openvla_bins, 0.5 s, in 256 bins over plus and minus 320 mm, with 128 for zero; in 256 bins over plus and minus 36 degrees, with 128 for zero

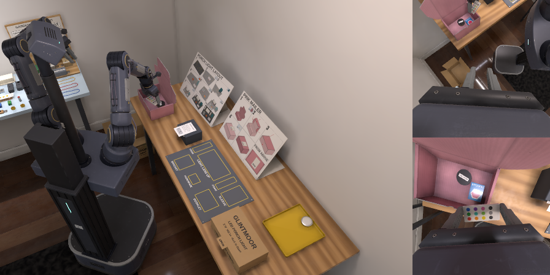R -322 -238 2034, 13 55 82, 73 50 -46, 85. L -757 -445 1891, 50 69 53, -28 71 -65, 26. Base. Camera 1485, 1 -68 -73

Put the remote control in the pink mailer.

121 105 162 129 168 173 174 128 128 128 128 128 128 60 128 128 128
